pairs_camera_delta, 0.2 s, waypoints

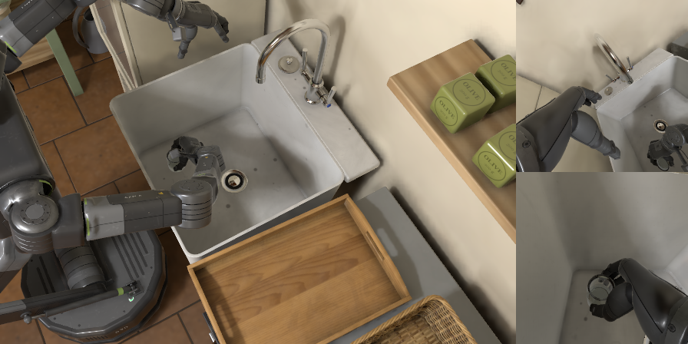R -263 -42 1653, -53 44 73, -14 -89 44, 46, tips 15 15 124, 21 76 126, 4 77 126, -12 69 122, -28 72 109. L -132 -305 1248, -3 45 89, -87 42 -25, 96, tips 15 12 123, 21 -106 124, 4 -106 125, -13 -107 122, -28 -104 102. Camera 1585, 3 -45 -89

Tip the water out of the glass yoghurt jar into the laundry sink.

R: position x=+1 y=-1 z=-1 grip=-15 thumb thumb_x=+1 thumb_y=+18 thumb_z=-3 index index_x=+1 index_y=-10 index_z=-1 middle middle_x=+0 middle_y=-6 middle_z=-2 ring ring_x=+0 ring_y=+0 ring_z=+0 little little_x=+0 little_y=+0 little_z=+0 | L: position x=+0 y=+0 z=+0 rotation rx=+0.0 ry=+0.0 rz=+0.0
